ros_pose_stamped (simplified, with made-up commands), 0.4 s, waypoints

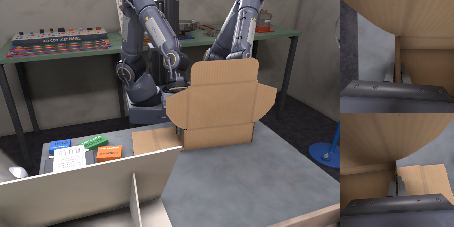R 526 -91 45, 53 -4 -85, -8 -100 0, 2. L 519 126 26, 52 -7 -85, -12 -99 1, 14. Base. Camera 1225 -286 495, -86 19 -47, 22 97 -1
right_pose: {position: {x: 0.5260, y: -0.0911, z: 0.0448}, orientation: {x: 0.961, y: -0.038, z: 0.274, w: 0.011}}
right_gripper: {position: 0.0018}
left_pose: {position: {x: 0.5193, y: 0.1261, z: 0.0260}, orientation: {x: 0.961, y: -0.056, z: 0.269, w: 0.021}}
left_gripper: {position: 0.0142}
base: {forward: 0.0000, left: 0.0000, turn_left: 0.000}

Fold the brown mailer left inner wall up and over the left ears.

right_pose: {position: {x: 0.5269, y: -0.0926, z: 0.0420}, orientation: {x: 0.961, y: -0.040, z: 0.273, w: 0.016}}
right_gripper: {position: 0.0000}
left_pose: {position: {x: 0.5223, y: 0.1294, z: 0.0231}, orientation: {x: 0.956, y: -0.058, z: 0.285, w: 0.022}}
left_gripper: {position: 0.0232}
